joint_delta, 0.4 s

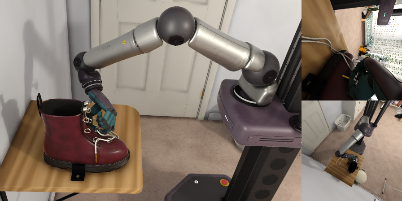R joints -13 65 -33 71 -112 -101 -39, 573 115 94, 27 71 -64, -96 26 -12, 0, tips 18 37 105, 19 52 107, 7 44 71, -10 40 63, -21 39 57. Torso joints 652. Base. Camera 507 815 748, -10 -80 -59, -99 5 11

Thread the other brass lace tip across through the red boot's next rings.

R493466486554511515537500t500503500i500498499m500500496r500501497l500501497 B500500500
